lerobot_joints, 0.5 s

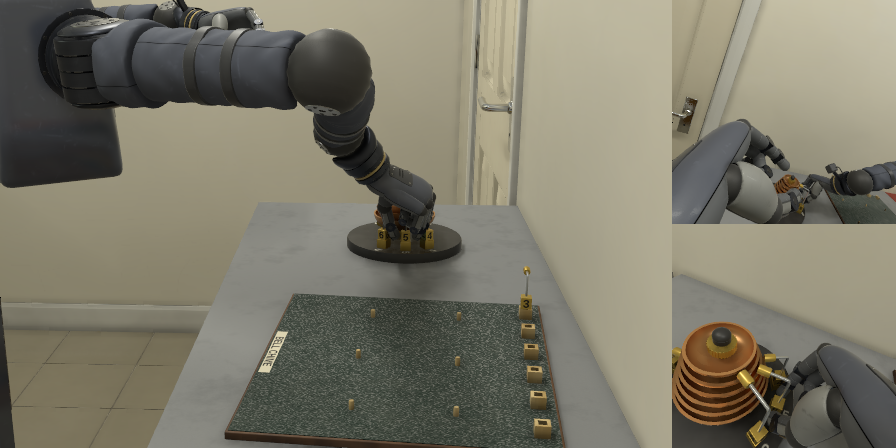R joints 97 60 -120 122 34 -59 123, 528 -234 46, 18 31 -93, 86 -51 -1, 9, tips 15 29 124, 16 62 126, 7 45 64, -10 42 56, -22 42 51. L joints 53 82 -50 130 149 -21 0, 417 130 311, -14 -92 -36, -91 26 -33, 12, tips 15 -28 124, 15 -66 126, 6 -44 74, -10 -40 66, -21 -39 59. Torso joints 693. Base. Camera -248 -1460 491, 45 85 -29, 88 -47 0
{"right_j1.pos": 96.6, "right_j2.pos": 59.6, "right_j3.pos": -120.1, "right_j4.pos": 122.1, "right_j5.pos": 33.7, "right_j6.pos": -59.4, "right_j7.pos": 122.8, "right_grip.pos": 10, "right_thumb_x.pos": 15.2, "right_thumb_y.pos": 29.1, "right_thumb_z.pos": 124.2, "right_index_x.pos": 15.7, "right_index_y.pos": 61.7, "right_index_z.pos": 125.6, "right_middle_x.pos": 6.7, "right_middle_y.pos": 44.9, "right_middle_z.pos": 63.9, "right_ring_x.pos": -10.0, "right_ring_y.pos": 42.4, "right_ring_z.pos": 56.4, "right_little_x.pos": -22.1, "right_little_y.pos": 41.9, "right_little_z.pos": 51.4, "left_j1.pos": 52.8, "left_j2.pos": 82.0, "left_j3.pos": -50.4, "left_j4.pos": 129.8, "left_j5.pos": 149.1, "left_j6.pos": -20.8, "left_j7.pos": 0.3, "left_grip.pos": 13, "left_thumb_x.pos": 14.7, "left_thumb_y.pos": -27.7, "left_thumb_z.pos": 124.0, "left_index_x.pos": 15.0, "left_index_y.pos": -66.2, "left_index_z.pos": 125.8, "left_middle_x.pos": 6.1, "left_middle_y.pos": -43.7, "left_middle_z.pos": 74.0, "left_ring_x.pos": -9.9, "left_ring_y.pos": -40.4, "left_ring_z.pos": 65.6, "left_little_x.pos": -21.3, "left_little_y.pos": -39.2, "left_little_z.pos": 59.5, "t1.pos": 693.1, "forward.pos": 0.0, "left.pos": 0.0, "turn_left.pos": 0.0}

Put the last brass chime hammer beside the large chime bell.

{"right_j1.pos": 102.4, "right_j2.pos": 65.6, "right_j3.pos": -119.8, "right_j4.pos": 126.0, "right_j5.pos": 39.4, "right_j6.pos": -60.2, "right_j7.pos": 116.4, "right_grip.pos": 10, "right_thumb_x.pos": 15.2, "right_thumb_y.pos": 29.1, "right_thumb_z.pos": 124.2, "right_index_x.pos": 14.9, "right_index_y.pos": 63.9, "right_index_z.pos": 125.5, "right_middle_x.pos": 6.6, "right_middle_y.pos": 43.9, "right_middle_z.pos": 71.6, "right_ring_x.pos": -9.9, "right_ring_y.pos": 40.5, "right_ring_z.pos": 64.1, "right_little_x.pos": -20.8, "right_little_y.pos": 39.1, "right_little_z.pos": 58.6, "left_j1.pos": 51.1, "left_j2.pos": 82.1, "left_j3.pos": -50.0, "left_j4.pos": 129.8, "left_j5.pos": 150.5, "left_j6.pos": -20.5, "left_j7.pos": -2.2, "left_grip.pos": 12, "left_thumb_x.pos": 14.8, "left_thumb_y.pos": -27.6, "left_thumb_z.pos": 124.0, "left_index_x.pos": 14.8, "left_index_y.pos": -66.3, "left_index_z.pos": 125.8, "left_middle_x.pos": 5.7, "left_middle_y.pos": -43.3, "left_middle_z.pos": 73.3, "left_ring_x.pos": -10.0, "left_ring_y.pos": -40.4, "left_ring_z.pos": 65.4, "left_little_x.pos": -21.1, "left_little_y.pos": -39.2, "left_little_z.pos": 59.4, "t1.pos": 699.5, "forward.pos": 0.0, "left.pos": 0.0, "turn_left.pos": 0.0}
